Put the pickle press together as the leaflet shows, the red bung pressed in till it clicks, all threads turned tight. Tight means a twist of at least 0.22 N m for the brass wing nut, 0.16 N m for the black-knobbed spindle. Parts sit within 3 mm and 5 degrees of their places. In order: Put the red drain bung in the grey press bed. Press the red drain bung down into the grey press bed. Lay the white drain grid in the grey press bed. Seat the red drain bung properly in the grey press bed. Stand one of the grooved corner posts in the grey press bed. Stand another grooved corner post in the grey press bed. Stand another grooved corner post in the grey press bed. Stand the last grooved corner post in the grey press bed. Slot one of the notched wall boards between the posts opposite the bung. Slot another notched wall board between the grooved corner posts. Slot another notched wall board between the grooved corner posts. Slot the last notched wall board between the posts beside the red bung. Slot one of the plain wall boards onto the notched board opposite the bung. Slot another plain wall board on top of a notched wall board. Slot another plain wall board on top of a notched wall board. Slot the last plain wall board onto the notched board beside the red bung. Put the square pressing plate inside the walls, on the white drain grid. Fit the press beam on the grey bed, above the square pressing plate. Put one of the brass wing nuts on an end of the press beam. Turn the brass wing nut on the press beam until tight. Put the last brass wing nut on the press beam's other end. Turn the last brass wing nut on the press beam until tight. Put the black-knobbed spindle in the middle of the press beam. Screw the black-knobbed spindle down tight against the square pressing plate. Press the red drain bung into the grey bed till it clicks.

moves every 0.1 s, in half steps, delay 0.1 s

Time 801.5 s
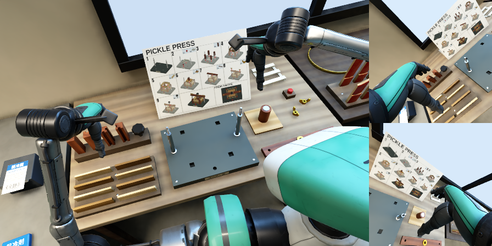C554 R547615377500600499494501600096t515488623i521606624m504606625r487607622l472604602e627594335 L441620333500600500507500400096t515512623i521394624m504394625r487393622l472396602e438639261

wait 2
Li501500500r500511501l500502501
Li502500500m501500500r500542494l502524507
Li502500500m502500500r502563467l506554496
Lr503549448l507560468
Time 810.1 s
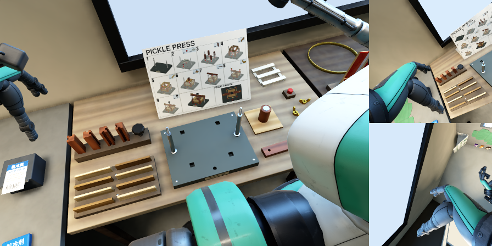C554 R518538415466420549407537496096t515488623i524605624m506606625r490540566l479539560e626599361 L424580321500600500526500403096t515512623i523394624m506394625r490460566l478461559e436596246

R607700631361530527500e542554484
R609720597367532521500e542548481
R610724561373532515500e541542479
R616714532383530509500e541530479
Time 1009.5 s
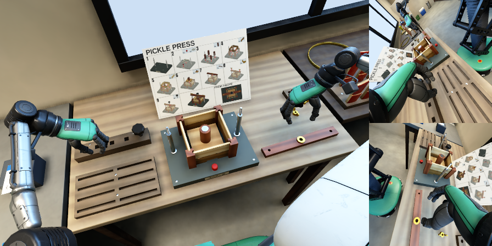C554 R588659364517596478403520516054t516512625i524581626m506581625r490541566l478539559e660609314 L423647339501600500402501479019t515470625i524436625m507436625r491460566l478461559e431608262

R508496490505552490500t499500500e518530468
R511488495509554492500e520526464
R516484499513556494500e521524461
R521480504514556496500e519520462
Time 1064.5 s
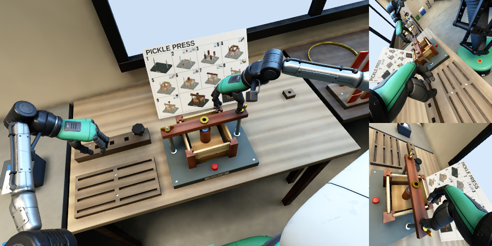C554 R529650375501600499411501545052t519509625i523576625m506577626r490540566l479539560e627605335 L424647338501600500402501479019t515470625i524436625m507436625r491460566l478461559e431608262

Rt489541489
R494498513t488540489 L499508514498498501500t500505500i500495500m499495500
R498500501500500500500t488540488 L505514527498492501500t500511500i500489500m499489500
R501486494 L515520547500484500500t500515500i500485500m500485500
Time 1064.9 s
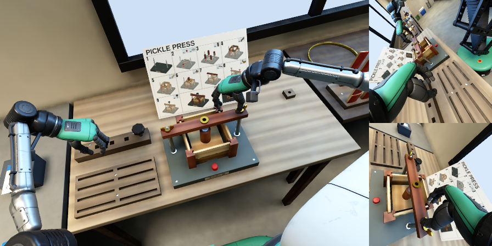C554 R529650375501600499411501545049t517512625i523576625m506577626r490540566l479539560e628605335 L424647338501600500402501479022t515471625i524435625m507435625r491460566l478461559e431608262

R500460500 L525528564500476500500t500517500i500483500m500483500
R515442509503492501500t495531490 L539534582500468500500
R551442518503480501500t495527491e541476486 L549540594500462500500
R594478515500468500500t503491504 L555542605500456500500
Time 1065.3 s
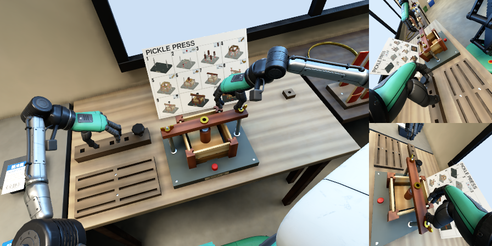C554 R531644373501600499410501544022t507540618i523576625m506577626r490540566l479539560e630603334 L429652350501600500407500463059t515490625i524416625m506416625r491460566l478461559e433611268

R625500517500460500500t507474509 L561540606501456502500
R643516518500456500500t508473508 L555540593504460502500
R645520519498456501500t505484503 L541550571503470501500e529512536
R644520520498456501500 L523554545501480502500
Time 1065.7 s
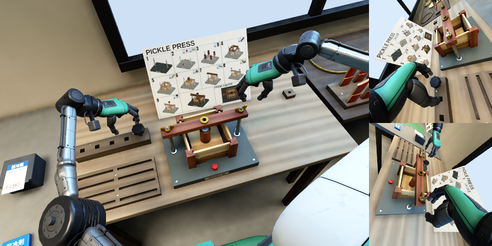C554 R554643377501600500402501520037t513525624i523576625m506577626r490540566l479539560e645603327 L441660371501600499422500438063t515492625i524414625m506414625r491460566l478461559e440615278

R641518519500454500500 L508546521
R633518517500456500500e527500479 L501532506
R617514515499462498500 L500514500
R594510512499470498500
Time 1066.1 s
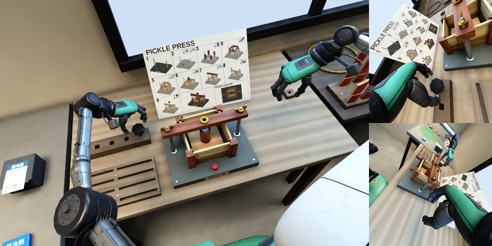C554 R582647380500600500401500489044t515518624i523576625m506577626r490540566l479539560e654605320 L444670377500600499427499431063t515492625i524414625m506414625r491460566l478461559e444617282

R566508508499480498500
R538504505499488498500
hold
R503500501
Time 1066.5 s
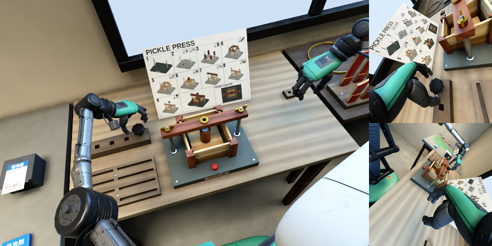C554 R597648382500600500404500474044t515518624i523576625m506577626r490540566l479539560e655605319 L444670377500600500427500431063t515492625i524414625m506414625r491460566l478461559e444617282

hold
R502500499500500500500
hold
L500506500
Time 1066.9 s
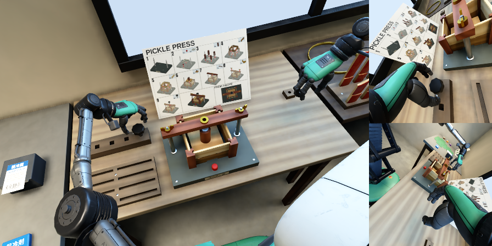C554 R597648383501600500404501473044t515518624i523576625m506577626r490540566l479539560e655605319 L444670377500600500427500431063t515492625i524414625m506414625r491460566l478461559e444617282

L500522500501498497500
L500532500
L500530500
L502520499
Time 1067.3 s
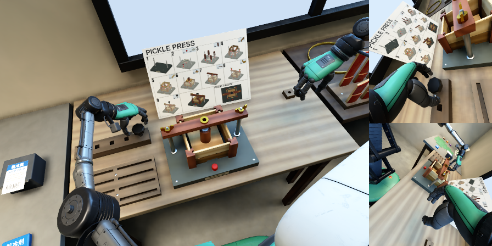C554 R597648382501600500404500473044t515518624i523576625m506577626r490540566l479539560e655605319 L444674377501600500428501431063t515492625i524414625m506414625r491460566l478461559e445619282

hold
hold
hold
L500500500
